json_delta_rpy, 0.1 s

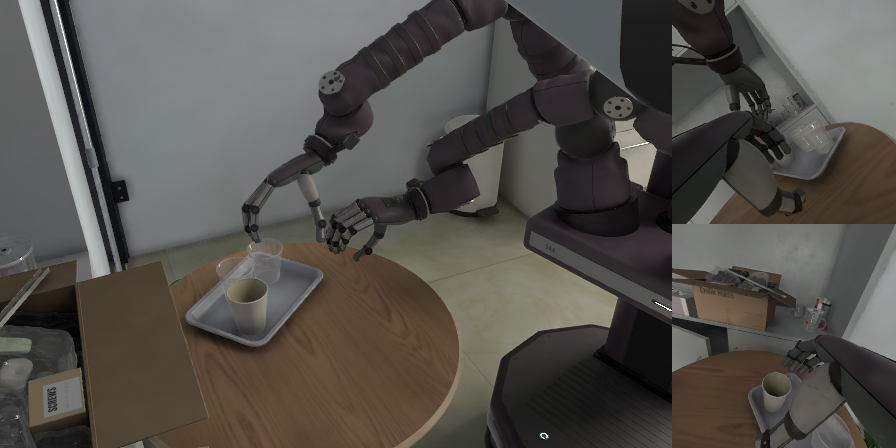R 687 -362 878, 35 35 -87, 88 -44 17, 97, tips 15 -14 139, 22 98 140, 4 98 140, -13 99 136, -28 101 121. L 548 -377 778, 60 -24 -77, -72 28 -64, 51, tips 15 -8 139, 21 -73 140, 4 -74 141, -13 -74 136, -27 -77 121. Camera 1219 451 1528, -52 -66 -55, -78 63 -2

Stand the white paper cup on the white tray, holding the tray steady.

{"right": {"grip": 0.86}, "left": {"position": {"x": -4.4, "y": 5.5, "z": 5.8}, "grip": 0.42}}
